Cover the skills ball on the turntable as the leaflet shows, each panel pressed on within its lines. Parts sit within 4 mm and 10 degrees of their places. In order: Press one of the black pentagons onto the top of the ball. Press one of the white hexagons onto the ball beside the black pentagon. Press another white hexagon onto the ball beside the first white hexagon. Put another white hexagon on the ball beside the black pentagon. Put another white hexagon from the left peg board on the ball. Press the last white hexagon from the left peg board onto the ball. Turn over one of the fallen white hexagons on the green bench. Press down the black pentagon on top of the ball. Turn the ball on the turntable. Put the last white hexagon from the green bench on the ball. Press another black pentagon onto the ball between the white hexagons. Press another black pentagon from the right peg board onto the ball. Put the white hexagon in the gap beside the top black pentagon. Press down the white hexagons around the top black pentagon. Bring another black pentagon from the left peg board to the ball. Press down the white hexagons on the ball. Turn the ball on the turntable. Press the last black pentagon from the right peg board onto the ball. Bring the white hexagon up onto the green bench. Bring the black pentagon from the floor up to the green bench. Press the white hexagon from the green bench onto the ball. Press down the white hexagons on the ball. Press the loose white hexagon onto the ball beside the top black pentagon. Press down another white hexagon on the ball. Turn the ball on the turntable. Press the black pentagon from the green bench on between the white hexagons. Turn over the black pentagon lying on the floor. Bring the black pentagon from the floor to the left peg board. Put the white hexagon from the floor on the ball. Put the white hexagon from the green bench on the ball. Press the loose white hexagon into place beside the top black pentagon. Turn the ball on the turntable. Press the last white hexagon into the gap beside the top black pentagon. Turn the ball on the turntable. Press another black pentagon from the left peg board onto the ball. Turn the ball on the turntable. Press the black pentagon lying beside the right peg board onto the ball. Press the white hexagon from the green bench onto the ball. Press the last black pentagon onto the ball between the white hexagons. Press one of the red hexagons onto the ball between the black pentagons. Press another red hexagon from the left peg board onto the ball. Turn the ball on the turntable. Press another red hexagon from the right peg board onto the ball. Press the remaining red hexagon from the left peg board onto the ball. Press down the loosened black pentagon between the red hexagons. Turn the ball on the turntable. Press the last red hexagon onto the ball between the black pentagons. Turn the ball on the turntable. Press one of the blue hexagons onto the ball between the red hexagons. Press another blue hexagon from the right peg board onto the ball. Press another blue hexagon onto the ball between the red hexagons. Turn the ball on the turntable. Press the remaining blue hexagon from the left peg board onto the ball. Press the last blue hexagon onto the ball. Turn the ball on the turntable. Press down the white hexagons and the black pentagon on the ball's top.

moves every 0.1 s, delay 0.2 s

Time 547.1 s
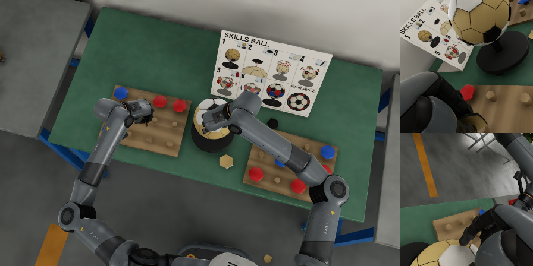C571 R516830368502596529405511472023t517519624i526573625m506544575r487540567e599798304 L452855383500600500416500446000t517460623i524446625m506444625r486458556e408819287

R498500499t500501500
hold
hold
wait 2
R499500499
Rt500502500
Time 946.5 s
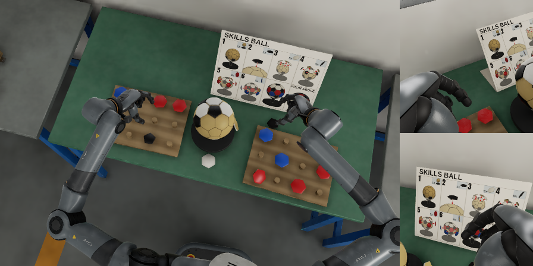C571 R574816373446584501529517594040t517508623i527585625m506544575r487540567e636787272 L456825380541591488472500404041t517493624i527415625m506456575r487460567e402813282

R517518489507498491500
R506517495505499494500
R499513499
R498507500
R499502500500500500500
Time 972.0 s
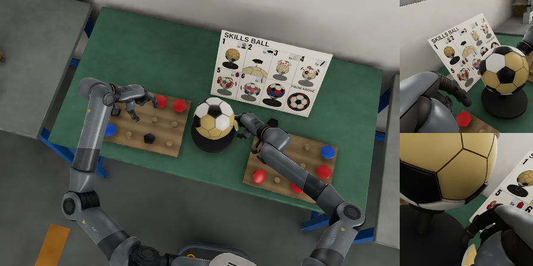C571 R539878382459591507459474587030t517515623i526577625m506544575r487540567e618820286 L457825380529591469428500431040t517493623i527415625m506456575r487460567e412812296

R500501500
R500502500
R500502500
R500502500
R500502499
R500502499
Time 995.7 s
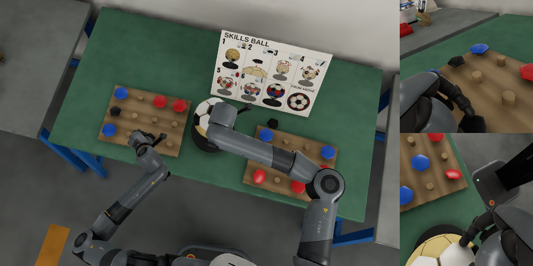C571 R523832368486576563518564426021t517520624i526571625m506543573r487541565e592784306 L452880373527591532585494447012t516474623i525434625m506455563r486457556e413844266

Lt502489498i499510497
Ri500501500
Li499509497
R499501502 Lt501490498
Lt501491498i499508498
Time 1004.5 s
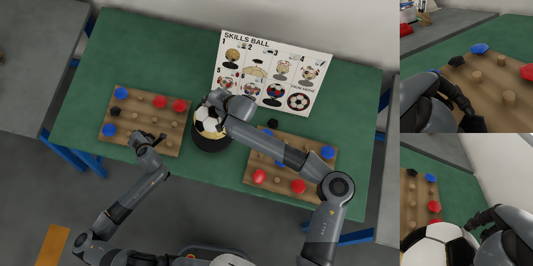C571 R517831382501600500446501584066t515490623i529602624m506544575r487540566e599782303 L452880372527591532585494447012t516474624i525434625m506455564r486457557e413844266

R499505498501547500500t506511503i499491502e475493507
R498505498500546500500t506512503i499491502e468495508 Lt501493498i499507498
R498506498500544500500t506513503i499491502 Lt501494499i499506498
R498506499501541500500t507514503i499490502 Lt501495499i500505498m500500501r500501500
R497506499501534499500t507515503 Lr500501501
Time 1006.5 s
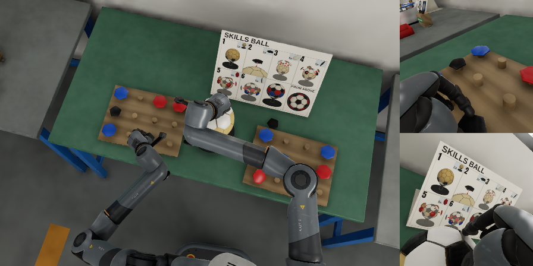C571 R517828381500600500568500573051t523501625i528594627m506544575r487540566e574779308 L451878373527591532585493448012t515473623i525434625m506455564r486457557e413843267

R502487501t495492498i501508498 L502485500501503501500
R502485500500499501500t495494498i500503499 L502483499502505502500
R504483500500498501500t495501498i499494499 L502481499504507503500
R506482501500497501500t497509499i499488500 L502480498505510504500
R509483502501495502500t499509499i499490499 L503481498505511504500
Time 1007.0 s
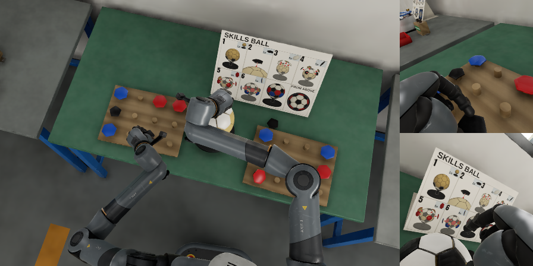C571 R518822381500600500568500573059t519496624i528600625m506544575r487540566e575776307 L452870373527591533582497443012t515473623i525434625m506455564r486457557e411841267

R512485503501493503500t500510500i499489500 L504484499505511504500
R516488503500493504500t500511500i499488500 L504485499506512505500
R517491504500493504500t500512500i499487500 L505484499507514505500e487485491
R518494505500492504500t500510500i499488500 L504486498506514505500
R519496505500492504500t500508500i500495500e525499494 L504486498506513504500
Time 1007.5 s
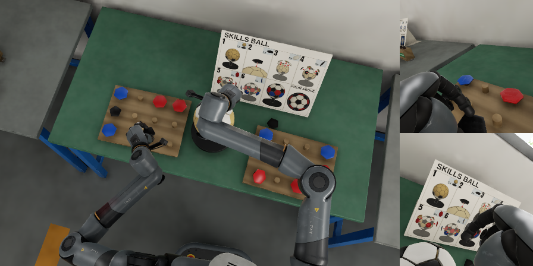C571 R524814383495600501560503580034t517512624i527581625m506544575r487540566e583773306 L454860372526589537567510427012t515473623i525434625m506455564r486457557e405836264

R520499504500493503500t500506500i500495500e524499493 L505486498506513504500
R520502504501493503500t500498500i500496500 L505486498507513505500
R520504505501494503500t500504499i499489498m500500498r500500499 L505486499507513505500
R520505505500494503500t500502500i500499500m500501500r500500501 L505487499506513505500
R519507505500494503500t500508499i499495499m500500499r500500499 L505487498506513505500
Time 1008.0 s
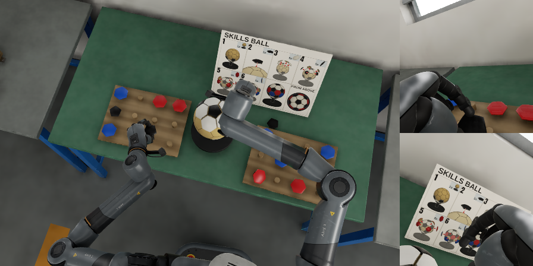C571 R535813385488599500547505588020t517520624i526570625m506544575r487540566e596773303 L456852371528587541545526415012t515473623i525434625m506455564r486457557e400828259

R518507505500494503500t500501500i501504501m500500501r500500501 L506487498506513504500
R518508504500495503500 L506487498506513504500
R518508504500495503500 L506488498507513505500
R518509504500495503500 L506489498507513505500
R517510504501495502500 L506488499506513505500
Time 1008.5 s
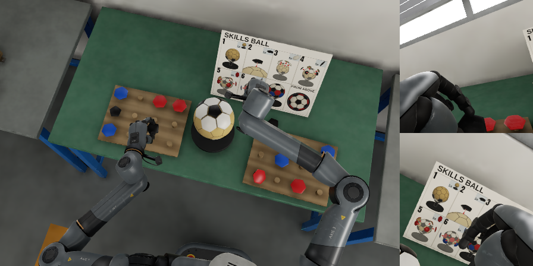C571 R545817388483599499537508593016t517524623i525568625m506544575r487540567e606777299 L459844371530585544520539410012t515473623i525434625m506455564r486457557e396821255

R517510504501495502500 L507488499506513504500
R517511504500495502500e512505493 L507489499506513504500
R516511504500495503500e511504493 L507490498506513505500
R517512504500496503500 L506489498506513505500
R516512504500496502500 L506490498506513504500
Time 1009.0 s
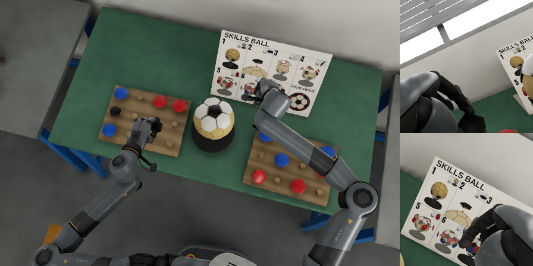C571 R554822390479598497527509596017t517523623i526569625m506544575r487540567e613781296 L463838370534582546494551414012t515473623i525434625m506455564r486457557e394814253

R516512504501495502500 L507491499506513504500
R515512503501495502500 L508491499507513505500
R515513503500496502500 L508491499507513505500
R515513504500496502500 L507491499506513505500
R515514504500496502500 L507491498506513505500
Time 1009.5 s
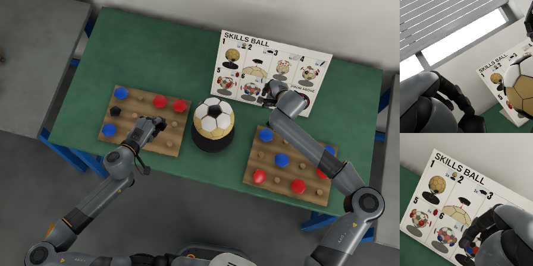C571 R562829392475597496518509598017t517523623i526569625m506544575r487540567e619785292 L467832369538579548469559426012t515473623i525434625m506455564r486457557e392806254

R514513503500496502500 L507492499506512504500
R514514502500495502500 L508493499506513504500
R514514503501495503500 L507493499506513505500
R514515503501496503500 L508493499506513505500
R513515503500496502500 L508494499506513505500
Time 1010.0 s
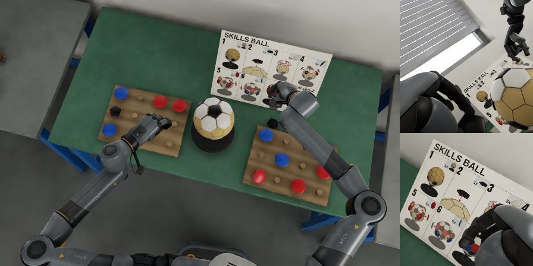C571 R570837394471596493509510599017t517523623i526569625m506544575r487540567e621789290 L472828369542577547447563444012t515473623i525434625m506455564r486457557e392797258

R513515503500496502500 L508494499506513505500
R512515503500495502500 L507495499506513505500
R512516502500495502500e500505500 L507495499506513504500
R511516502500496502500 L507496499506513504500
R511515502500496502500 L507496500506512505500
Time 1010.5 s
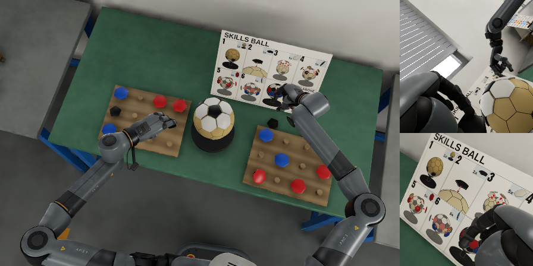C571 R577845395468594491500509600017t517523623i526569625m506544575r487540567e622794289 L476824368546576546429563467012t515473623i525434625m506455564r486457557e393790264

R510515502500496502500 L507496500506512505500
R509515502501496502500 L507497500506513505500
R508516501501496502500 L508498500506513505500
R508515501500495502500 L508498500506513505500
R508515501500495502500 L508498499506513505500
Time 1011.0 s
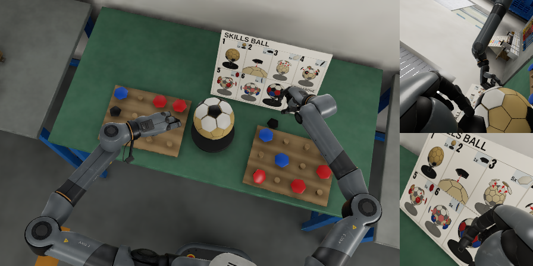C571 R582854396465593489492508599017t517523623i526569625m506544575r487540567e622798290 L481822368550575543419558493012t515473623i525434625m506455564r486457557e395790271

R507515501500496502500 L507499500506513505500
R506514501500496502500 L507500500506513505500
R505514500500496502500 L508500500506513505500
R505514500500496502500 L508500501506513505500
R505515500500496502500 L507501501506513505500
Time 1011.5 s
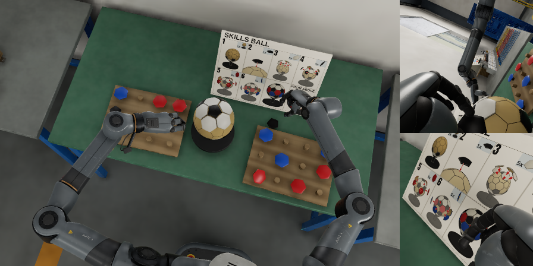C571 R586862397462592486483508598017t517523623i526569625m506544575r487540567e619803291 L485822368553575540415549521012t515473623i525434625m506455564r486457557e398794279

R503515500501496502500 L507502501506513505500
R502514500501496502500 L507502501505513505500
R502513500500496502500 L508503500506513505500
R502513499500496502500 L508503501506513505500
R500513499500496502500 L507504502506513505500
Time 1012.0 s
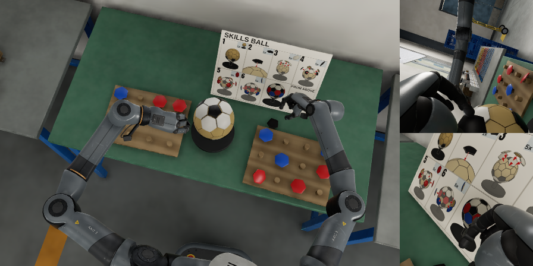C571 R588870397460590484475506597017t517523623i526569625m506544575r487540567e614808293 L490823368556575535420537547012t515473623i525434625m506455564r486457557e403797289

R499513499500496501500 L507505502506513505500
R498511499500497501500 L507506501506512505500
R498511498500497501500 L506506501506511505500
R497512497500497501500 L506506501505510504500
R496512497500498501500 L506506501504508503500
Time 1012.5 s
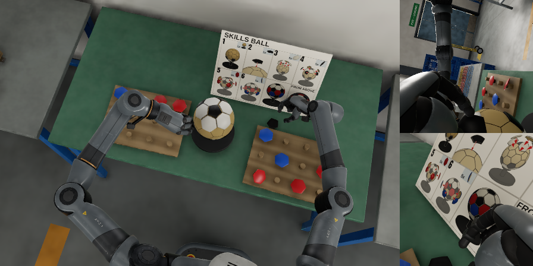C571 R588877396458589481468505595017t517523623i526569625m506544575r487540567e607812297 L494826369557577531431523569012t515473623i525434625m506455564r486457557e409799297

R495511498500499501500 L506507502503506503500
R495509498500499501500 L506509502502506503500
R497506498 L505509502502504502500
R497504499 L504506501
L502503500
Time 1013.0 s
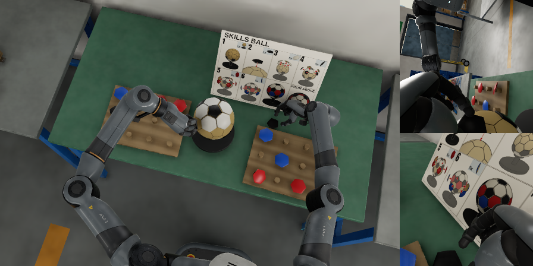C571 R585882395457588480465505594017t517523623i526569625m506544575r487540567e600814299 L497830370556578528441515579012t515473623i525434625m506455564r486457557e415800303

hold
hold
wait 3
R500499499
hold
R501500499
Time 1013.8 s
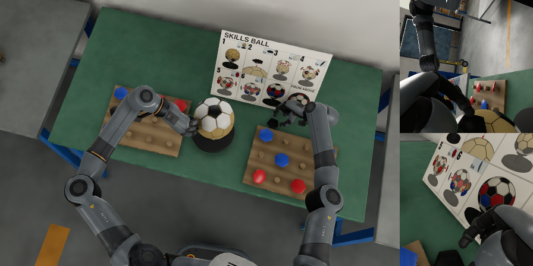C571 R585883395457588480465505594017t517523623i526569625m506544575r487540567e600814299 L498832370556578528441514579012t515473623i525434625m506455564r486457557e416801304

hold
hold
L502503502497499502500
L504507503495498505500
R500500500 L505509504495497506500
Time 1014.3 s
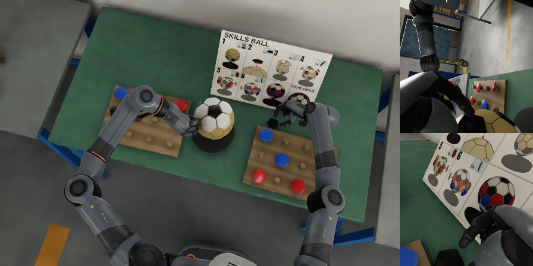C571 R585883395457588480465505594017t517523623i526569625m506544575r487540567e601814299 L498832370556578528441514579012t515473623i525434625m506455564r486457557e416801304

L505507504495497505500
L504505503
L503502502
L503502501
L502501501t502494499
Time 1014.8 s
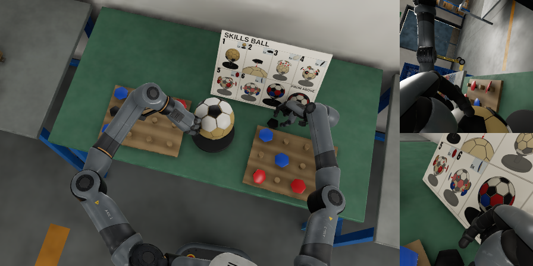C571 R585883395457588480465505594017t517523623i526569625m506544575r487540567e602815299 L500836372549584523436516576012t515473623i525434625m506455564r486457557e420801307

L502501501
hold
Lt502493498
Lt502493499
Lt502492498i500508498
Lt502490498i499510497
L501501500501500499500t502489498
L500502500504499494500t501491498i499509498
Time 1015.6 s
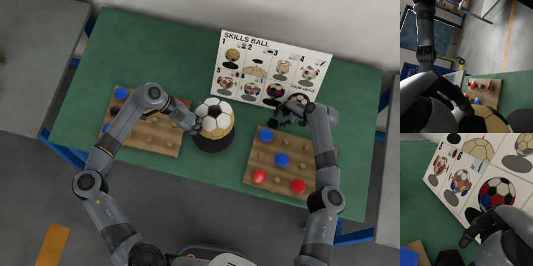C571 R585883394457588480465505594017t517523623i526569625m506544575r487540567e602814299 L501836372549584524436516576012t516473623i525434625m506455564r486457557e421801308

L498503499507499488500t501492498i499507498
L498503498508500484500t502494499i500506499
L498503499508500485500t502496499i500504499m500500501r500501501
L499502499506499490500t502497499i500503499m500501503r500501502
Lt501498500i500502500m500501504r500501503
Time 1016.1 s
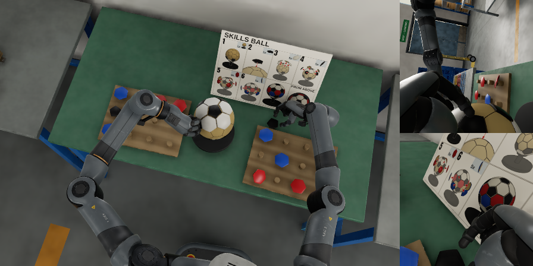C571 R585883394457588480465505594017t517523623i526569625m506544575r487540567e602815299 L500837372563571532439519577012t516473623i525434625m506455564r486457557e416806303

Lm500501504r500501503
Lt500498500i500501500m500500503r500501503
Lm500500503r500501503
Lt500499500m500500503r500501503
Lt500501500i500499500m500500504r500501504
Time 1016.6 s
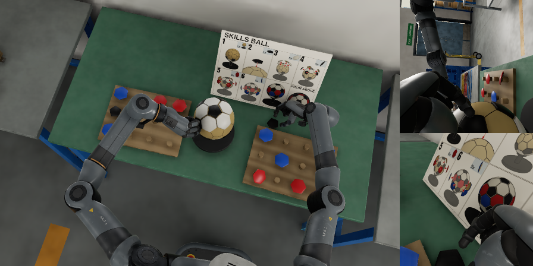C571 R585883394457588480465505594017t517523623i526569625m506544575r487540567e602814299 L500837372566566535439520577012t517474624i525434625m506456569r487459561e414808300

Li500498500m500500505r500501504
Lt500501500
Lt500501500r500500502
hold
L501501501500501500500i500499500
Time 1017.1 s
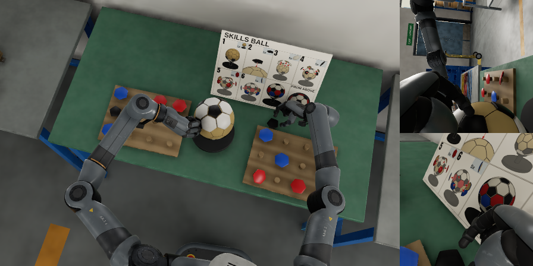C571 R585883394457588480465505594017t517523623i526569625m506544575r487540567e602814299 L500837372566566535439520577013t517474623i525433625m506456575r487460566e414808300

L502501501t500502500
L502501501i500499500
L503502502
L504503502
L505503503
L505503503t500501500m500500499r500500499
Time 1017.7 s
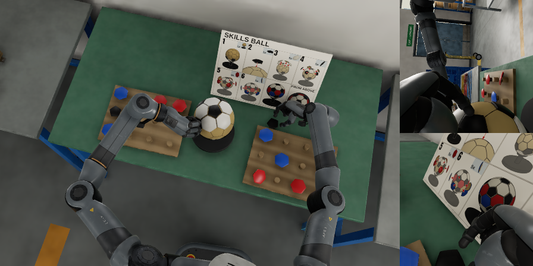C571 R585883394457588480465505594017t517523623i526569625m506544575r487540567e602814299 L500837372567566535440520577014t517475623i525432625m506456575r487460567e415809301

Li500500501
R502502501 L505503503
Lt500500501m500500499r500500499
hold
R501501501 Lt500499500i500501499
L504502502
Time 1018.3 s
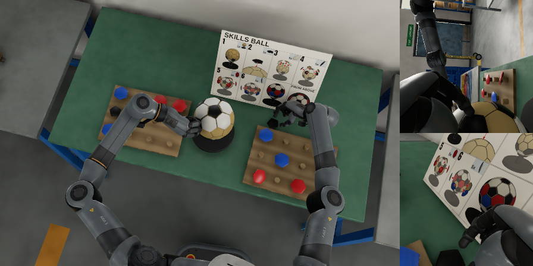C571 R585883394457588480465504594017t517523623i526569625m506544575r487540567e601814299 L500837372567566535440520577014t517475623i525433625m506456574r487460566e415809301

L502502501
L501501501
R500501501 L499500500i500501500
L498499499
L498499499t500498500i500502500
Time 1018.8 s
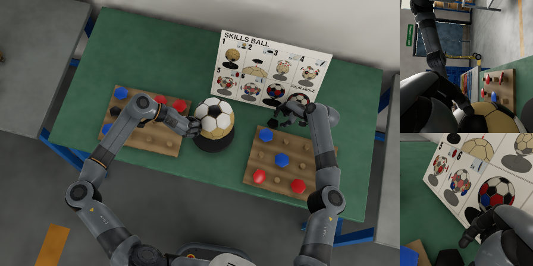C571 R585883394457588480465505594017t517523623i526569625m506544575r487540567e602815299 L500837372566566535440520577014t517475623i525433624m506456573r487460565e414808301

R499499500 L498499499
Li500501500
hold
R500500500
Lt499500500i500499500
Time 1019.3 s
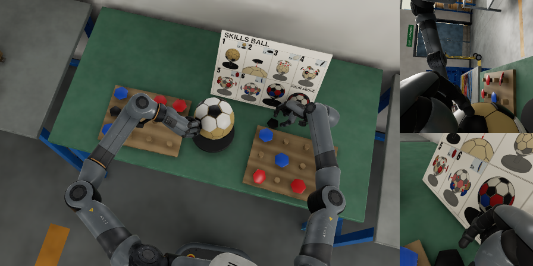C571 R585883395457588480465505594017t517523623i526569625m506544575r487540567e602814299 L500836372567566534440520578013t517475623i525433625m506456573r487460565e414808300

Lt499502500m500500502r500500501
R499500500500500499500
R496501499500500497500 L501500500m500500501
R494503498500501497500e513500494 Lr500500501
hold
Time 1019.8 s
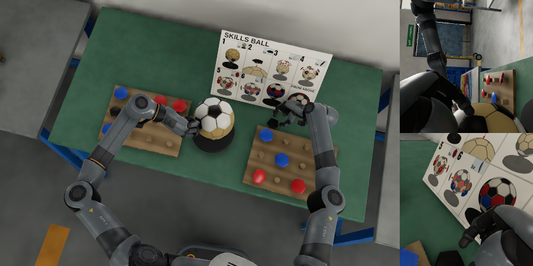C571 R584883395458589480465505594017t517523623i526569625m506544575r487540567e602814299 L499836372567566535440520577014t517475623i525433625m506456575r487460566e414808300

hold
hold
R500501500
hold
R500501499
R500502500
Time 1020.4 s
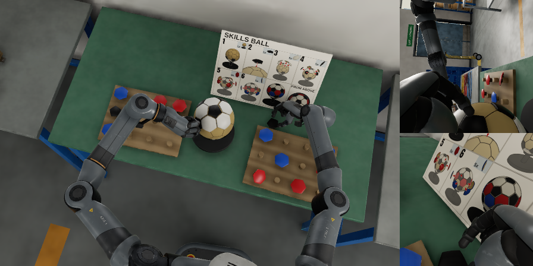C571 R583884394460589480466506594017t517523623i526569625m506544575r487540567e605815297 L499836372567566535440520577014t517475623i525433625m506456575r487460567e414808300

R500502500
R499502500
hold
R500502500
hold
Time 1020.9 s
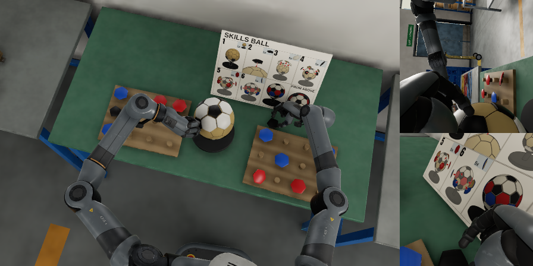C571 R583885394460589480466506594017t517523623i526569625m506544575r487540567e604815297 L500836372567566535440520577014t517475623i525433625m506456575r487460567e414808300

R500501500
R500502500
hold
R500501500
R500502500
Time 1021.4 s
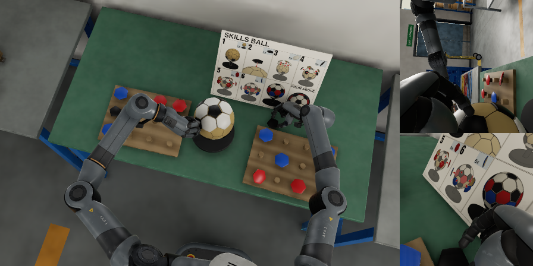C571 R583886394460589480466506594017t517523623i526569625m506544575r487540567e603815298 L500836372567566535440520577014t517475623i525433625m506456575r487460567e414808300

hold
R500501500
R500501500
hold
hold
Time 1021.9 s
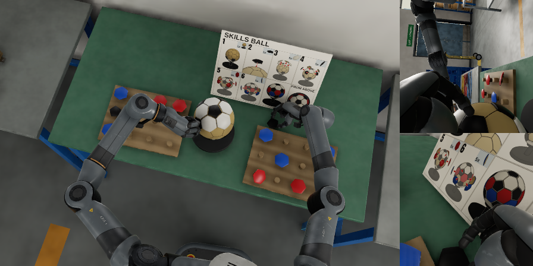C571 R583887394460589480466506594017t517523623i526569625m506544575r487540567e602816298 L500836372567566535440520577014t517475623i525433625m506456575r487460567e414808300

R496496499497499499500
R492493498495499498500
R493497499
R498503499499500500500
R499503499
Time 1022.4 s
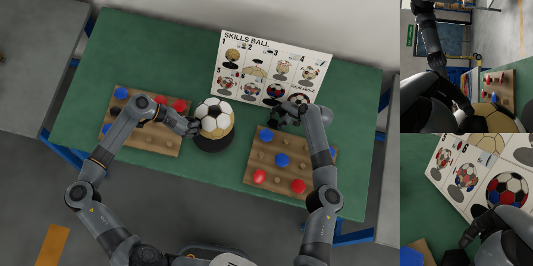C571 R581886394461589476465510593017t517523623i526569625m506544575r487540567e601814299 L500836372567566535440520577014t517475623i525433625m506456575r487460567e414808300

hold
hold
hold
hold
R501501500
R501502500
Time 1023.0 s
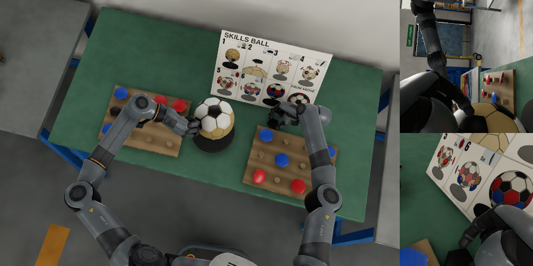C571 R580886394461589476465511593017t517523623i526569625m506544575r487540567e600815299 L500836372567566535440520577014t517475623i525433625m506456575r487460567e414808300

R499502500
hold
R500501500
R500502500
R500502500
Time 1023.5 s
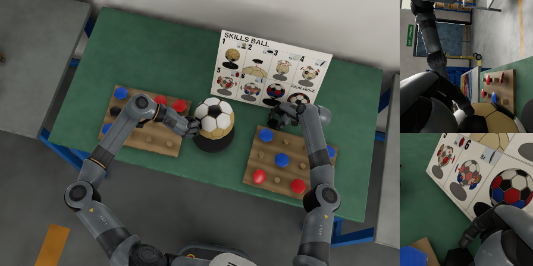C571 R580887394461589476465511593017t517523623i526569625m506544575r487540567e598815300 L500836372567566535440520577014t517475623i525433625m506456575r487460567e414808300

R500501500
R500501499
R500502499
R500502500
R500502500
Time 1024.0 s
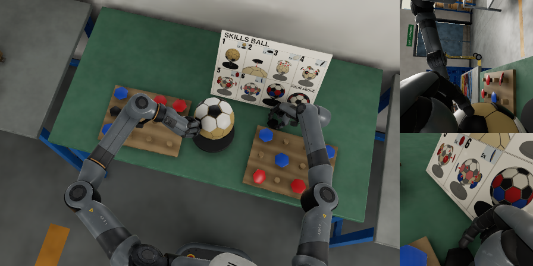C571 R580888394461589476465511593017t517523623i526569625m506544575r487540567e597815300 L500836372567566535440520577014t517475623i525433625m506456575r487460567e414808300

R500500500i500501500
hold
hold
hold
hold
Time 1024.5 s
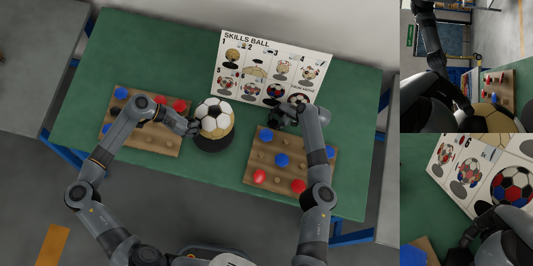C571 R580888394461589476465510593017t517523623i526569625m506544575r487540567e596815301 L500836372567566535440520577014t517475623i525433625m506456575r487460567e414808300

hold
R500502500
R500503499e489498505
Re490499504
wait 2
Ri500501501
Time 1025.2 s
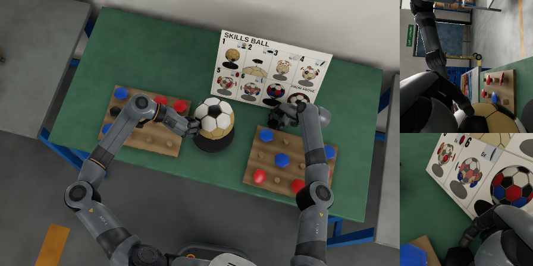C571 R580889394461589476465510593017t517523623i526569625m506544575r487540567e593814302 L499836371567566535440520577014t517475623i525433625m506456575r487460567e414808300

Rt500502500i500499500
Rt500503500i500498500
Rt500510498i499490497m500500498r500500498
Rt501517496i499484495m500500497r500500497
Rt501518495i498482494
Ri499484495m500500497r500500497
Rm500500497r500500497
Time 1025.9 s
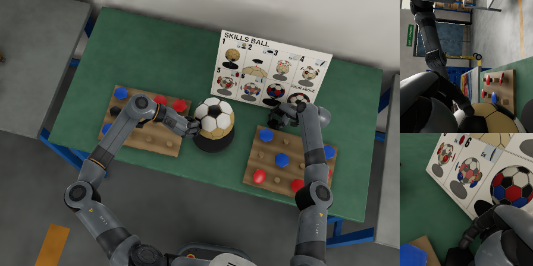C571 R580889394461589476465510593013t517526623i525567624m506544573r487540565e592814302 L499836371567566535440520577014t517475623i525433625m506456575r487460567e414808300

Rm500500497
Rm500500497r500500497
hold
Rm500500497r500500497 L499499500
L498499499
Rm500500497r500501498 L497498498
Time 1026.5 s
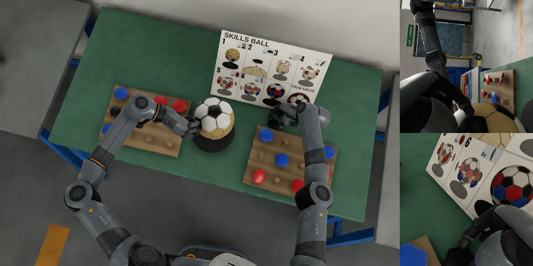C571 R580889394461589476465510593013t516527623i525567624m506544568r487541560e592814302 L499836371567566535440520577014t517475623i525433625m506456575r487460567e414808300

L496498498
L495496498
Rm500501498r500501499 L495495497499498501500
L496494498497495502500
L498492499494493503500t500504500i500496500
